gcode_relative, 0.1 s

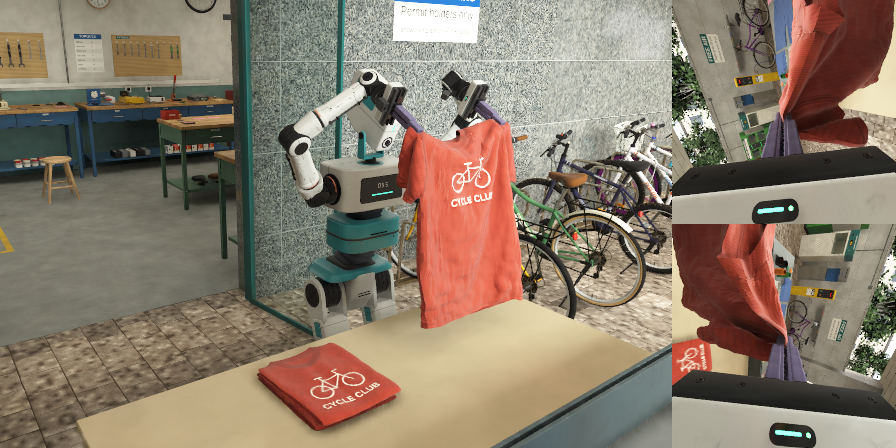R 507 -183 1489, 88 1 -47, 47 0 88, 3. L 506 190 1487, 88 0 -47, -47 0 -88, 3. Base. Camera 1770 -1396 1741, -77 56 -30, 58 81 2

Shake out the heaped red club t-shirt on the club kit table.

T1 G91 G1 X0.0 Y0.0 Z0.0 A0.0 B0.0 C0.0 S0.4
T2 G91 G1 X0.0 Y0.0 Z0.0 A0.0 B0.0 C0.0 S0.0
M100 (base) -29.5 0.0 0.0
